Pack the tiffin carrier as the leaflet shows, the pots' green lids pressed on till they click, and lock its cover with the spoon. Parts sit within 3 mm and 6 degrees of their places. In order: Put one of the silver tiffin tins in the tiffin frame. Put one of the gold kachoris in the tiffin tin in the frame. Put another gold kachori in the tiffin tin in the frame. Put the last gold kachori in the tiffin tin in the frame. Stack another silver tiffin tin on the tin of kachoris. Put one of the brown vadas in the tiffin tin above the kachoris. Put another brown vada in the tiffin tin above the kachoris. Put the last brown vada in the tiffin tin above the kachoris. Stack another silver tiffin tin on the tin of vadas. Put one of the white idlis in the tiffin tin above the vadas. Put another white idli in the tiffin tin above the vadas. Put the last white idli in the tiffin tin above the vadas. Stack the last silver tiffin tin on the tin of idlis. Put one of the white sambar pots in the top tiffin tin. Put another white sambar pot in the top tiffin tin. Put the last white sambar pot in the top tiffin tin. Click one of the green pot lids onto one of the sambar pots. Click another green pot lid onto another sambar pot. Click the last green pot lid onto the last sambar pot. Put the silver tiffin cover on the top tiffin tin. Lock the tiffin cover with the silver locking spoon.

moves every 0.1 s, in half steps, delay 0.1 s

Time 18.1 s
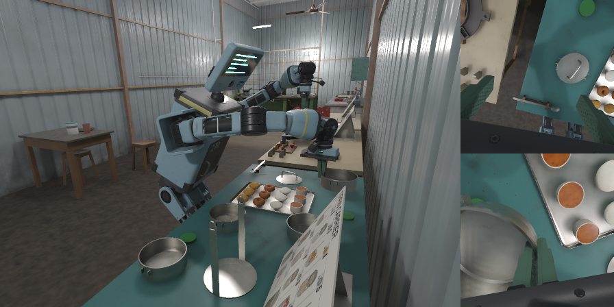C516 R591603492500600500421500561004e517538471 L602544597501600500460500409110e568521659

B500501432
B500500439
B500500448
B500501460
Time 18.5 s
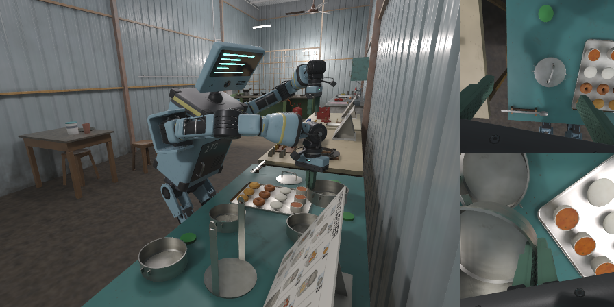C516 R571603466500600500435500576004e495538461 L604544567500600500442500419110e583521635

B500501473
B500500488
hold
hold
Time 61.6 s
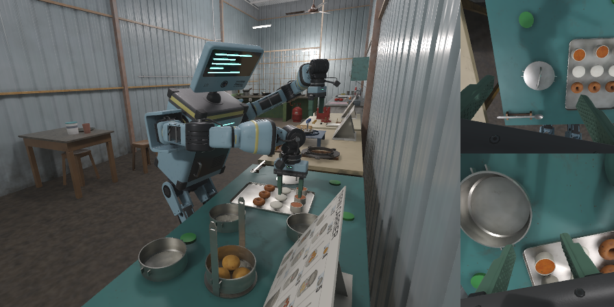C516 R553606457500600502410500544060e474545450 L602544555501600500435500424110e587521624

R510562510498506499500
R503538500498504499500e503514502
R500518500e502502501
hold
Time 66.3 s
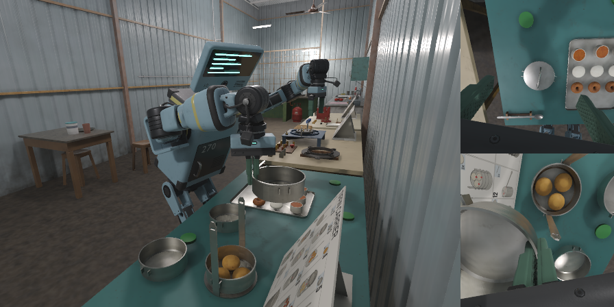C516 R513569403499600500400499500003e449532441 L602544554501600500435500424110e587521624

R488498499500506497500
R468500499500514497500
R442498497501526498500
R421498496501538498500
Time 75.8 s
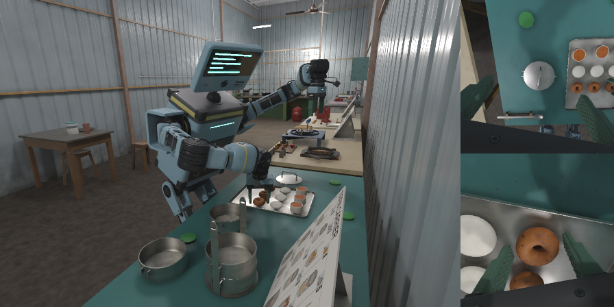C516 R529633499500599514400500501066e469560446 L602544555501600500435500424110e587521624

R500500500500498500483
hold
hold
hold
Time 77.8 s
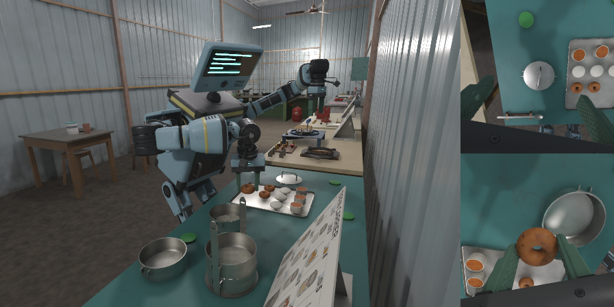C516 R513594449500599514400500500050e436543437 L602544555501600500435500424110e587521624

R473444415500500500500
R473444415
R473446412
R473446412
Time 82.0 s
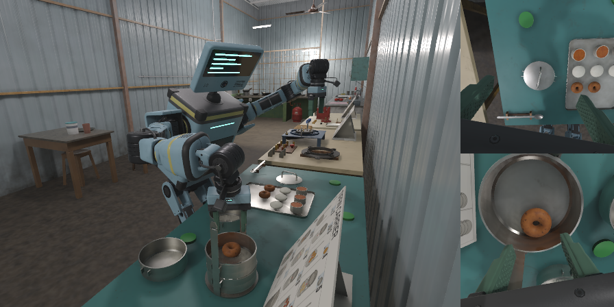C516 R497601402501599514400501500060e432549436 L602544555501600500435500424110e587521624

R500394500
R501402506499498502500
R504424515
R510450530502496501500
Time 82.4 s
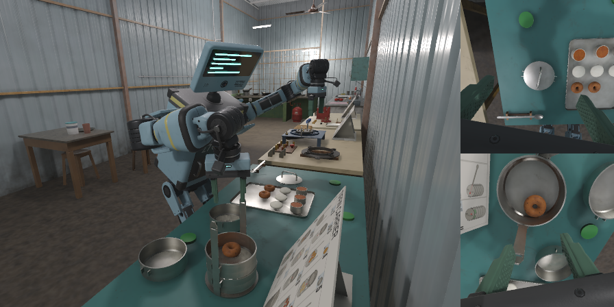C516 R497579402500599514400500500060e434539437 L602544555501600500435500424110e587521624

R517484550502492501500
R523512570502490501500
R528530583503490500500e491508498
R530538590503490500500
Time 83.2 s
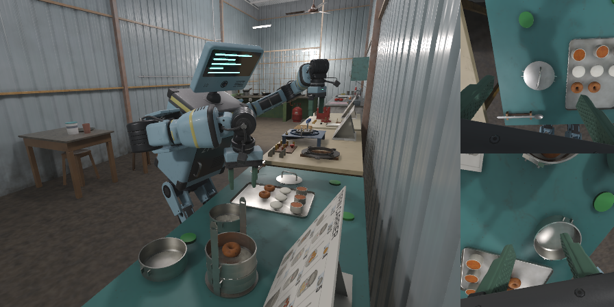C516 R509586435498599516401500485060e434541437 L602544555501600500435500424110e587521624

R531540593502488501500e526506502
R530540590502488501500e538510503
R532540591503488500500e539510504
R530542590503488500500
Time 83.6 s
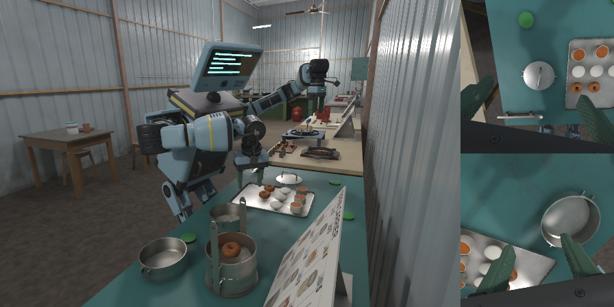C516 R516595455496599517403500476060e440543437 L602544555501600500435500424110e587521624

R530538590502488501500
R531540593502488501500
R532540591503490500500
R530540590503490500500e564516521
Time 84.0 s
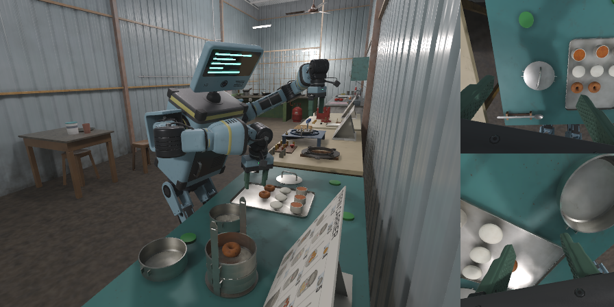C516 R523603475494598517406500467060e452546439 L602544555501600500435500424110e587521624

R530540590503488500500e568514526
R532538591502488501500e572516531
R533538590500488500500e571520535
R530540590501488498500e568522539
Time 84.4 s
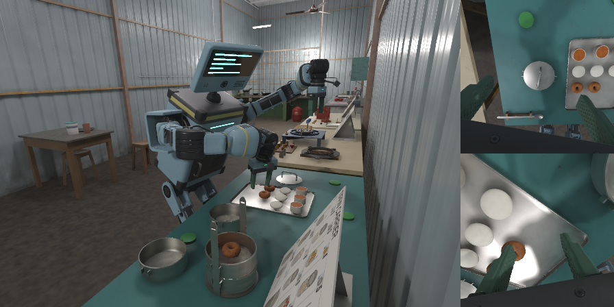C516 R530612495492598518409500459060e467550445 L602544555501600500435500424110e587521624

R530540587503488500500e565522543
R527534578503490500500
R521526558500492500500
R512518537500496500500
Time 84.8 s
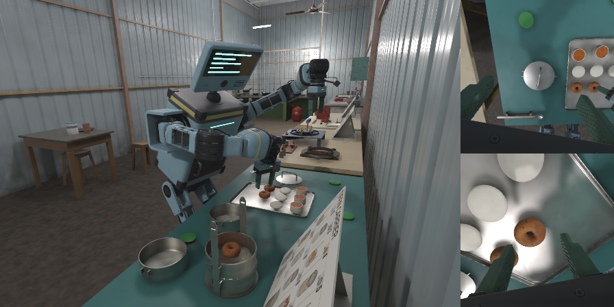C516 R536620514490598518413500451060e481554454 L602544555501600500435500424110e587521624

R505506516
hold
hold
hold
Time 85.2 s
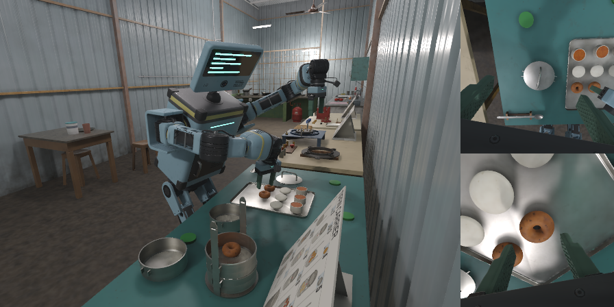C516 R537622517490598518413500451060e485556457 L602544554501600500435500424110e587521624

R500522497500500500506
R500544497
R500552497
R500544500
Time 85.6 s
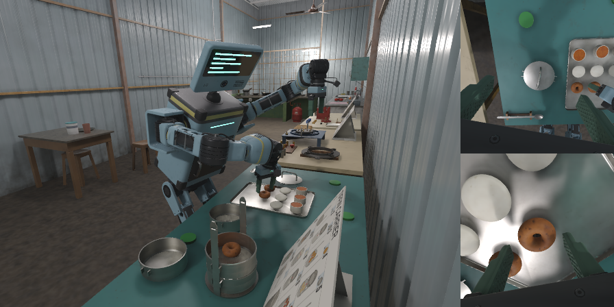C516 R537628517490598518413500450066e485559457 L602544555501600500435500424110e587521624

R500526500
hold
R500500500
hold
R500500500500500500483
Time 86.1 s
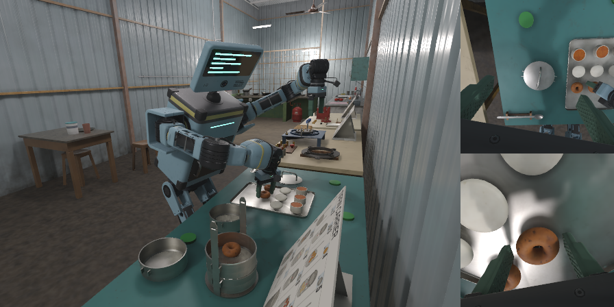C516 R537632516490598518413500450066e485563458 L602544555501600500435500424110e587521624

hold
hold
hold
R500496500500500500497
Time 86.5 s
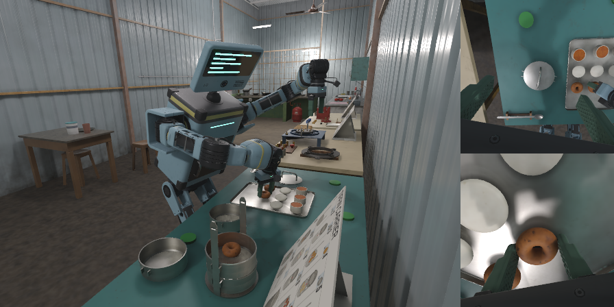C516 R537632516490598518413500450051e485563458 L602544555501600500435500424110e587521624

R498478499500496500500
R495456494500492500500e496470492
R485442474500486500500e483462480
R470442453502478501500e466464469
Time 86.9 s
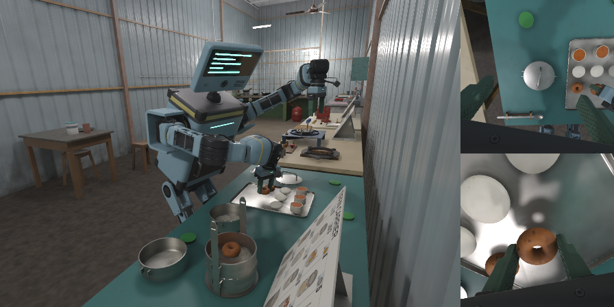C516 R536626515489598517415500447050e485559457 L602544555501600500435500424110e587521624

R457452433502470501500
R450464420500464500500
R445478414500464500500
R446482412500464500500
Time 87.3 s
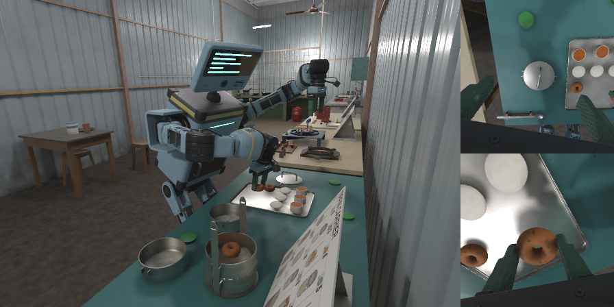C516 R527616500486598515430501428050e474553449 L602544554501600500435500424110e587521624

R444486411499464502500e432484467
R444486411499464502500e432484471
R444486411502464501500e425490474
R447486411500464500500e424492478
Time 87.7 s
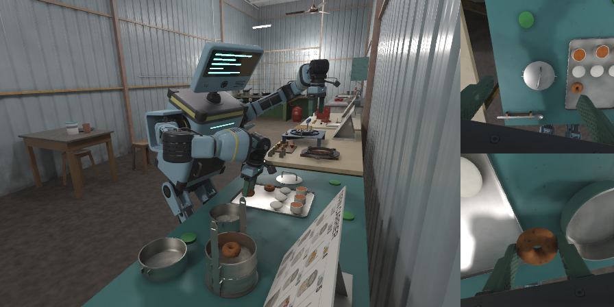C516 R514613480482598510452501412050e458551441 L602544555501600500435500424110e587521624

R445488409499464502500e426492482
R446488412499464502500e428492486
R447486411500464500500e430496490
R447486411500464500500e432494494
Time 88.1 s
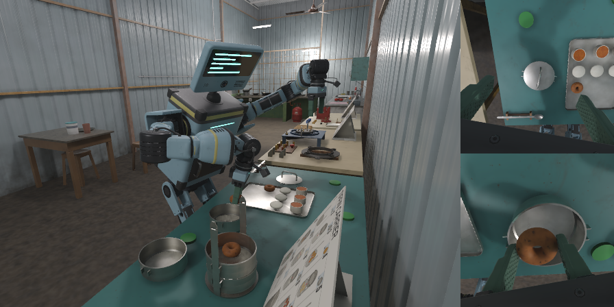C516 R502610460480598505478501402050e441549437 L602544554501600500435500424110e587521624

R447488411500464500500e437494498
R447486411500464500500
R447486411499464502500
R447486411498464499500
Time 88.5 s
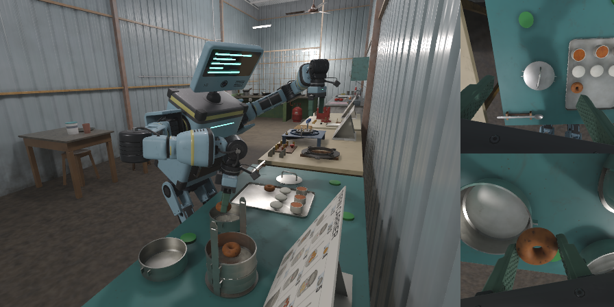C516 R490607440479598500505501400050e426548436 L602544555501600500435500424110e587521624

R448486409498464499500
R451486409500464500500
R461486406500464500500e468492506
R472486404497466500500
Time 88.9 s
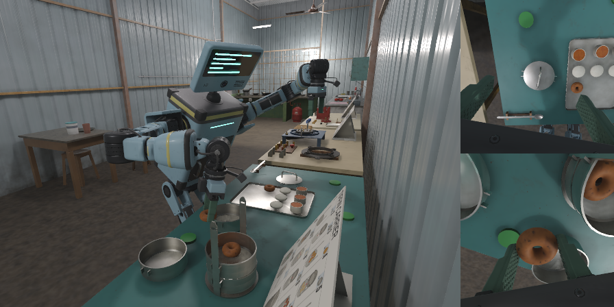C516 R478604420480598495532501405050e414549437 L602544555501600500435500424110e587521624

R495484404497472500500
R519484407500480500500
R546486415500490500500
R565492426497496500500
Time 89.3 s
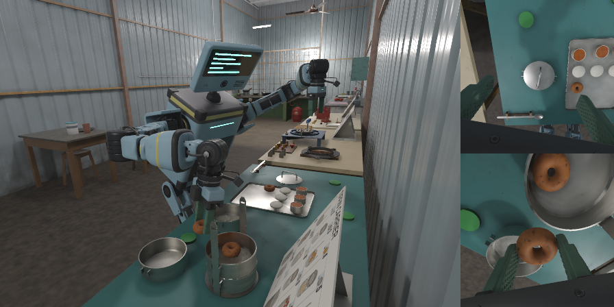C516 R478601399482598491548501412050e417547437 L602544555501600500435500424110e587521624

R561504445e584494498
R544516465
R523524482498500499500
R509532494
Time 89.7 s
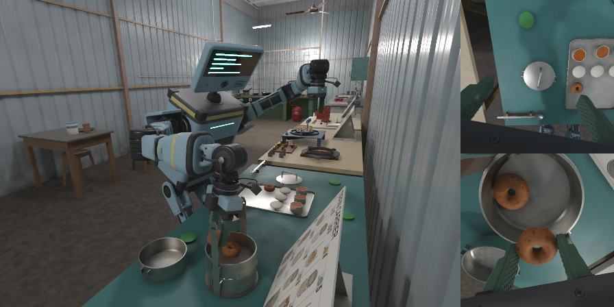C516 R489603389481598491549501413050e434547436 L603544555501600500435500424110e587521624

R503522500
hold
hold
hold
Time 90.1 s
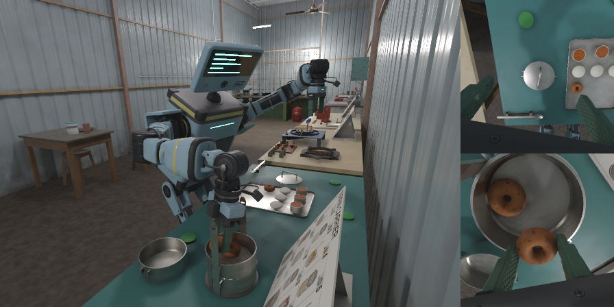C516 R489606389482598490549501413050e435548436 L602544554501600500435500424110e587521624

R500520500
R500540500
R499552502
R502550501
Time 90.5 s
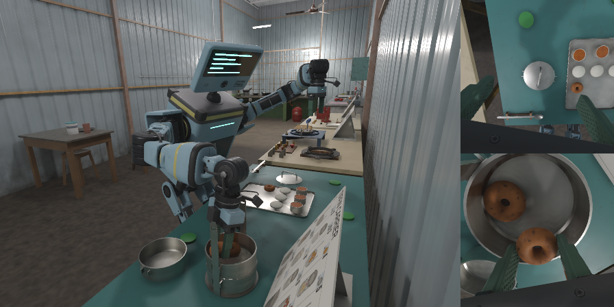C516 R489612389482598490549500413050e435550436 L602544554501600500435500424110e587521624

R502544501
R500532500
R500516500
R500504500
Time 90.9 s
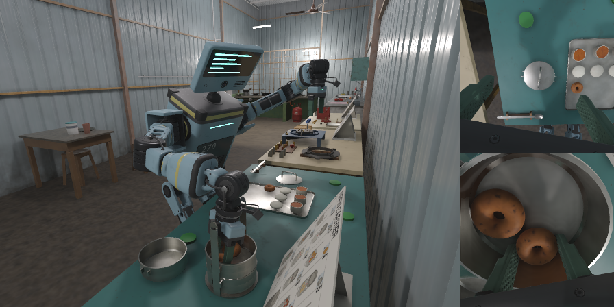C516 R489620389482598490549500413050e436555436 L602544554501600500435500424110e587521624

hold
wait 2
R500502500500500500510
hold
hold
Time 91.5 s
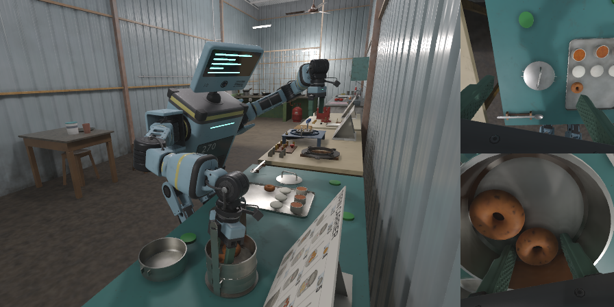C516 R489621389482598490549500413060e436555436 L602544555501600500435500424110e587521624

hold
R500494500 L503500502
R500474500 L514502518
R499448502e496470499 L531504536
R496424505 L547506555
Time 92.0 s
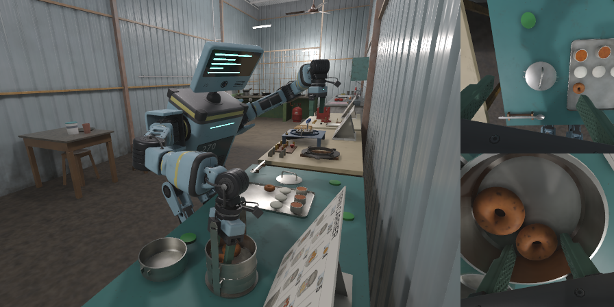C516 R489617389482598490549500413060e436554436 L605544557501600500435500424110e587521625

R490414510 L554508565
R475434524 L547506555502500501500
R457462541 L532502537
R438490556 L515502516
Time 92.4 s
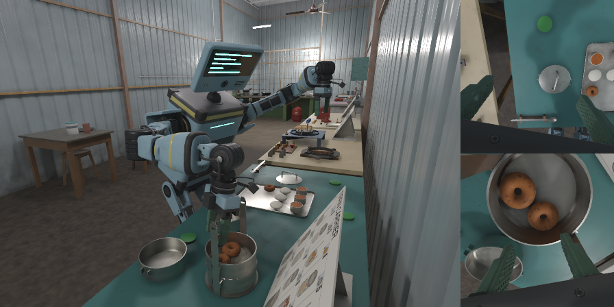C516 R486601393482598490549500413060e430547436 L615546569500600500435500424110e588525633

R432508571
R449516582503498500500
R477516588504498498500e447502511
R512516594505496496500 L502500501
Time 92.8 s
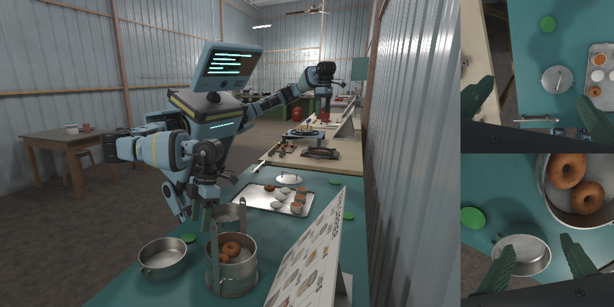C516 R474602409483598490550500413060e412548438 L616546570500600500435500424110e588526634

R540516597505496494500
R553518597505494494500
R555518596506494495500
R557516597506494495500e546494492
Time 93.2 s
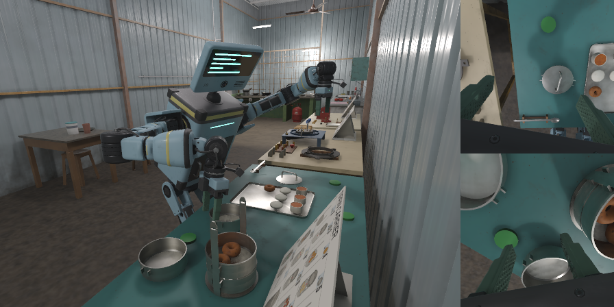C516 R483606429487599491553499415060e412549438 L616546570500600500435500424110e588526634

R557516597505494494500
R555514596505494494500
R553516597506494495500
R554514595505494494500
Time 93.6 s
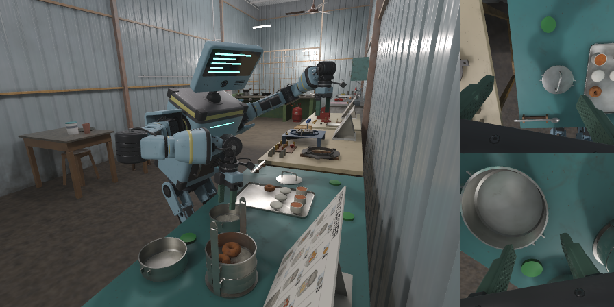C516 R495609451492600494557500418060e423549436 L616546570500600500435500424110e588525634

R554514595505496494500e572502501
R555514596506494492500e580500507
R557514595506494492500
R555514596506494495500
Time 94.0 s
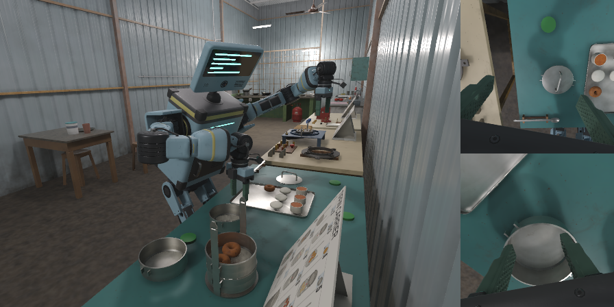C516 R508612472497600498561500420060e439549437 L616546570500600500435500424110e588526634

R555514596506494495500
R555514593505494494500e587510527
R555514593505494494500e586508535
R555514596505494494500e586512539
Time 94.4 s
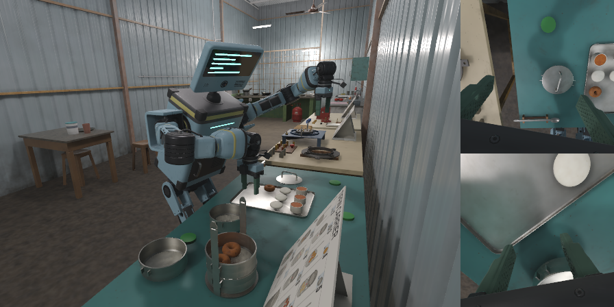C516 R520615493502600501564500423060e459552441 L616546570500600500435500424110e588526634

R555514596506494492500e584516545
R555516593505494494500e579518549
R557514595505494494500e575516553
R554514595506494495500e572518561
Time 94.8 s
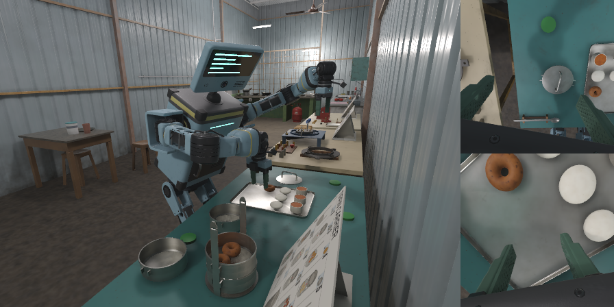C516 R533619514506600505567500426060e478555451 L616546570500600500435500424110e588526634

R552514591506494495500e563518559
R542510571505496494500
R527508548
R513502522
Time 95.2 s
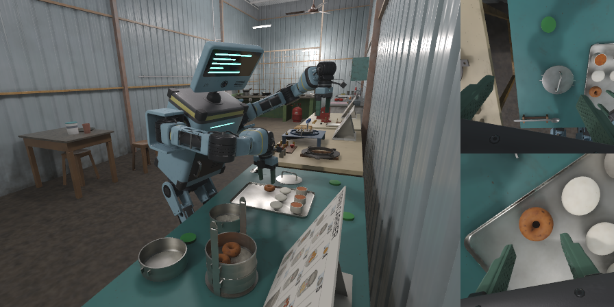C516 R543621532509599509570500429060e492559464 L616546570500600500435500424110e588526634

R504500505501500498500
hold
hold
R509512502500498500506
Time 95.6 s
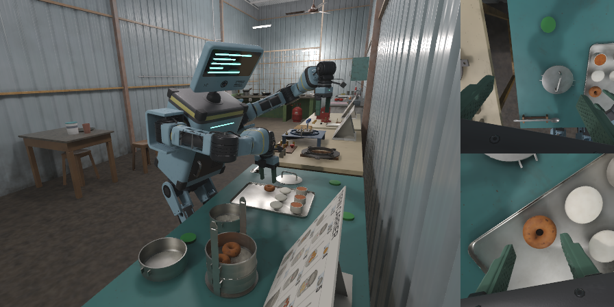C516 R544621534510599510570500429060e493559466 L616546570500600500435500424110e588526634

R515524504
R510536503
R504544501
R500540500
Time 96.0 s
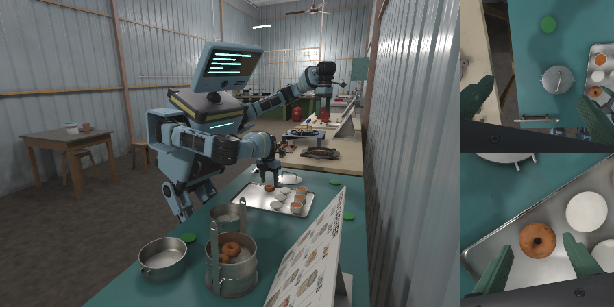C516 R546627534510599510571500429066e494562468 L616546570500600500435500424110e588526634

R500530500
R500516500
R500506500
hold
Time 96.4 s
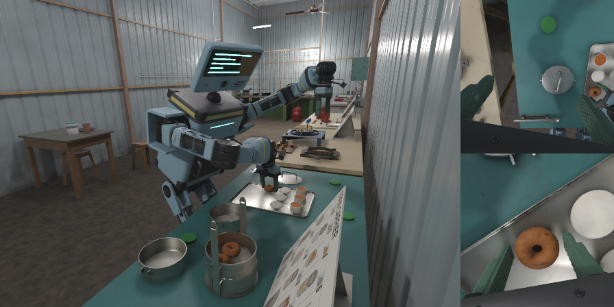C516 R546633534510599510571500429066e494566468 L616546570500600500435500424110e588526634

hold
R500500500500500500483
hold
hold
hold
